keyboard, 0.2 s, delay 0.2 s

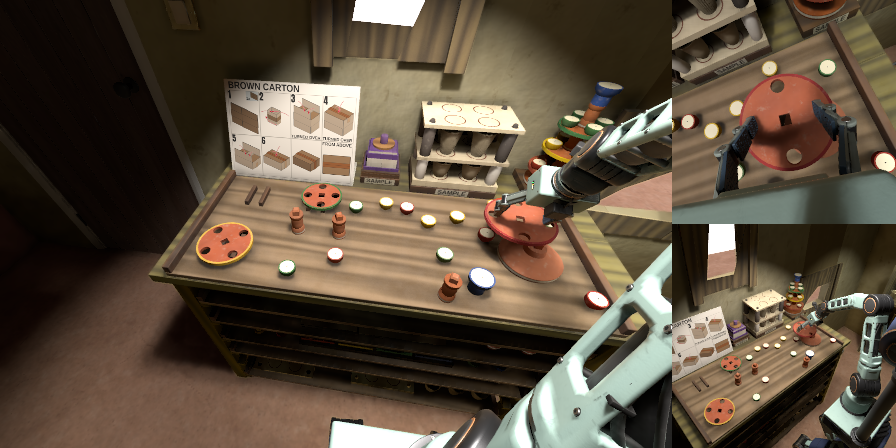R 441 471 503, 15 86 48, 96 0 -28, 95. Base. Head 8 45. Camera 607, 0 71 71, 100 0 0

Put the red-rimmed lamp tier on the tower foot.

> d14 f9 s11 x12
